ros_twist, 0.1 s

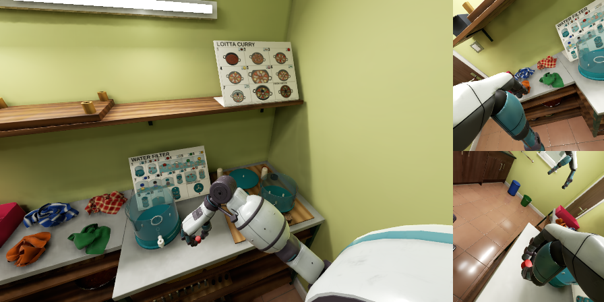R 503 -163 126, 10 -3 -100, 18 98 -1, 14, tips 21 38 153, 34 72 155, 9 73 154. L 550 372 286, 0 0 -100, -100 0 0, 119, tips 21 13 152, 30 -130 154, 6 -130 154. Base. Head -33 31. Camera 118 -49 762, 72 -47 -52, -55 -84 0

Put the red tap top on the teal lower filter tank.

right_twist: {linear: {x: 0.148, y: 0.227, z: 0.052}, angular: {x: 0.00, y: 0.00, z: 0.00}}
right_gripper: {position: 0.000}
right_thumb: {thumb_x: 0.000, thumb_y: 0.000, thumb_z: 0.000}
right_index: {index_x: 0.000, index_y: 0.000, index_z: 0.000}
right_middle: {middle_x: 0.000, middle_y: 0.000, middle_z: 0.000}
left_twist: {linear: {x: 0.000, y: 0.000, z: 0.000}, angular: {x: 0.00, y: 0.00, z: 0.00}}
left_gripper: {position: 0.119}
left_thumb: {thumb_x: 0.000, thumb_y: 0.000, thumb_z: 0.000}
left_index: {index_x: 0.000, index_y: 0.000, index_z: 0.000}
left_middle: {middle_x: 0.000, middle_y: 0.000, middle_z: 0.000}
cmd_vel: {linear: {x: 0.000, y: 0.000}, angular: {z: 0.00}}
head: {pan: 0.00, tilt: 0.00}
